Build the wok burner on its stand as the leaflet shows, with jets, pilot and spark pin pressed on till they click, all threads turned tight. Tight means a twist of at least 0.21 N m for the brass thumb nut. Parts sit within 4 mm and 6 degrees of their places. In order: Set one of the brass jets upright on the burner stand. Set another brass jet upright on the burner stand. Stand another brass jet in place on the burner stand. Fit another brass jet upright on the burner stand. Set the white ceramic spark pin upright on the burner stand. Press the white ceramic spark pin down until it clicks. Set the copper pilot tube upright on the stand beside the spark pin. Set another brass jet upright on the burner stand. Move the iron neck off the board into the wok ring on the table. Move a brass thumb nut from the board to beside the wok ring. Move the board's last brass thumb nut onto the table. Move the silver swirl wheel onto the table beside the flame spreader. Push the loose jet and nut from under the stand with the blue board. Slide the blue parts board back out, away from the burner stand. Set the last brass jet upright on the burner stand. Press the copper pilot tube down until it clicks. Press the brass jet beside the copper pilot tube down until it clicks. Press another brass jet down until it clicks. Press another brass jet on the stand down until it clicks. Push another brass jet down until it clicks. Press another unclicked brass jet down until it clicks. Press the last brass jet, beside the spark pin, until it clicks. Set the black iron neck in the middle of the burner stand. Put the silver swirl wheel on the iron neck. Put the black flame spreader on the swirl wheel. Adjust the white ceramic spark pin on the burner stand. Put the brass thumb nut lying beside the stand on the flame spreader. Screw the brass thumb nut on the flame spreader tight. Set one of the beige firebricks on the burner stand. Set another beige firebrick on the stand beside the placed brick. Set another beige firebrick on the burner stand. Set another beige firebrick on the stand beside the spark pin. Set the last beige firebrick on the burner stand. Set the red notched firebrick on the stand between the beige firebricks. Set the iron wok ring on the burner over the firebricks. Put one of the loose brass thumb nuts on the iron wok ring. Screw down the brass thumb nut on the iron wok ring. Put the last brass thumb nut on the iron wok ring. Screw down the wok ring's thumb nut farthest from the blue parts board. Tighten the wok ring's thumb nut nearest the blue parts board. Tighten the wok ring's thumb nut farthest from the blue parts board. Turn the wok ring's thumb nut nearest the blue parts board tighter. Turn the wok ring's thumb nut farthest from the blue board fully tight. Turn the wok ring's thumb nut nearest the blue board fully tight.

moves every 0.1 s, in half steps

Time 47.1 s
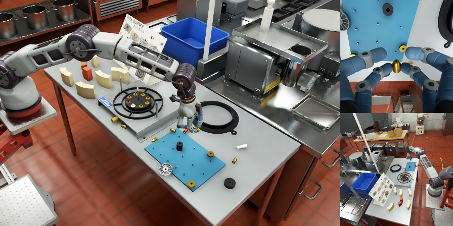C540 R530705478518598506558484580025t518479631i518521630m482514647r482486647e429626497

R426466581542514529500
R424484586544516531500
R422496588546516533500
R420502586545516537500
R420504586543514539500
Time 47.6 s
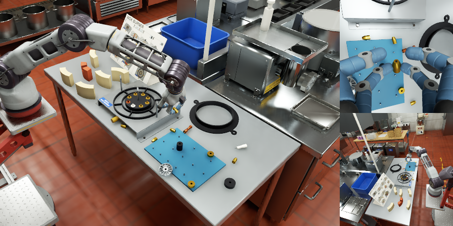C540 R508700501495590543574475562025t518479631i518521630m482514647r482486647e424618497

R422506588543514539500
R420504588541514539500
R420510588541512541500
R422520588539510543500
R428544581537508542500
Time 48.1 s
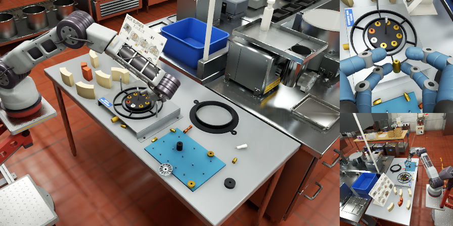C540 R487701525473563573588486545025t518479631i518521630m482514647r482486647e424616499

R433564575533506538500
R444578560526504532500
R457580545520504525500
R476566526511502513500
R489546511504500506500
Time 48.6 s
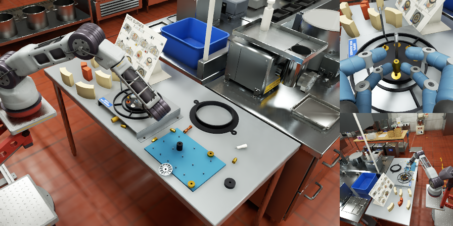C540 R473719540464538585592500539025t518479631i518521630m482514647r482486647e431628500

R498522502
hold
hold
hold
R498508500
R496514502498500498500
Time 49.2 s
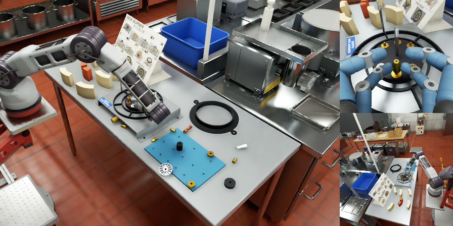C540 R473722540463538585592500540025t518479631i518521630m482514647r482486647e432631500

R496512502
R498506502
R500506500
R502506500
R502506500
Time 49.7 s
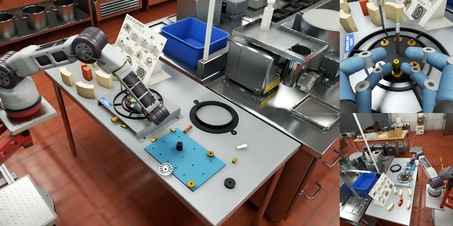C540 R472725540463539585592500540025t518479631i518521630m482514647r482486647e433632500

R500506500
R500504500
R500504500
hold
hold
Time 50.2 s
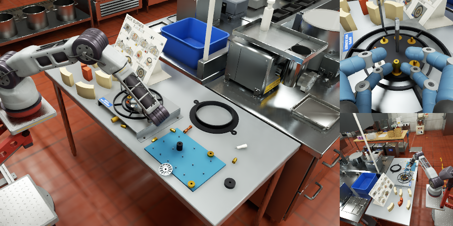C540 R472726540463539585592500540025t518479631i518521630m482514647r482486647e433633500

hold
Rm500504499r500496499
hold
hold
Rm500505500r500495500
Rm500506501r500494501
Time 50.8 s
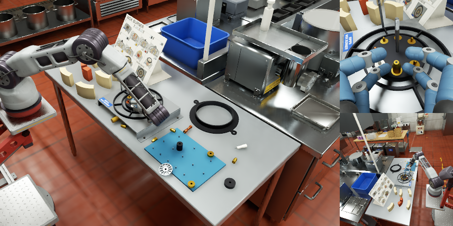C540 R472726540463539585592500540025t518479631i518521630m482519646r482481646e433633500

hold
hold
hold
hold
R500484500
R500464500
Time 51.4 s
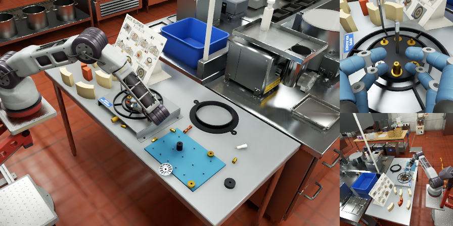C540 R472723540463539585592500540025t518479631i518521630m482522647r482478647e433632500

R500430498
R504408498496498498500
R521410488479496483500
R540434477460492469500
R554462468445486458500
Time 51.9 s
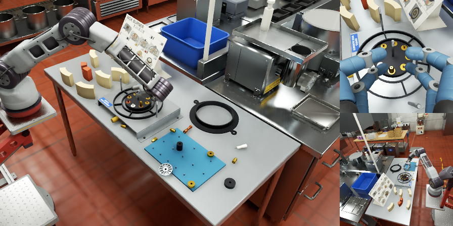C540 R478705536468560573590494544025t518479631i518521630m482522647r482478647e424615504

R562486468439482454500
R564494465435480454500
R566496465433480457500
R564498465431478459500
R564504465429476463500
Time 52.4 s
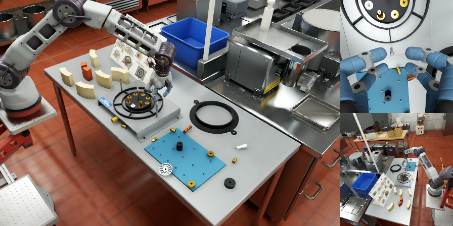C540 R496704525492598520576493565025t518479631i518521630m482522647r482478647e417604516

R562522466428476467500
R558550468432478473500
R541584481453482481500
R524612492475490490500
R508622497490496495500
